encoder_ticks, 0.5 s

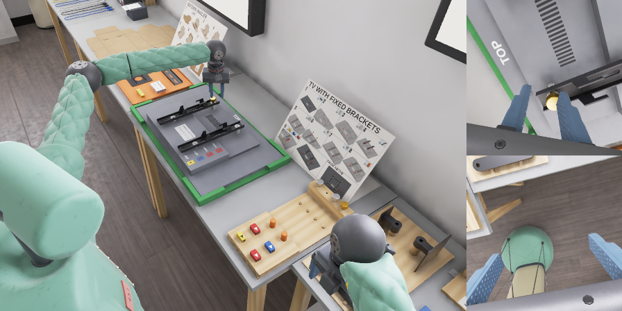R joints 103 68 -79 134 -70 103 -112, 519 -293 290, 0 0 -100, 0 -100 0, 110. L joints 100 68 -101 80 94 -88 -115, 807 677 127, 0 0 -100, -81 59 0, 34. Torso joints 575. Camera 161 -462 1019, 39 61 -69, 84 -54 0
3223,2823,1146,3568,1246,3218,776,110,3184,2826,900,2953,3114,1041,735,34,575

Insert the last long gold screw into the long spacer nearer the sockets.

3223,2822,1146,3568,1247,3219,777,110,3191,2774,895,3041,3121,1047,1023,34,575
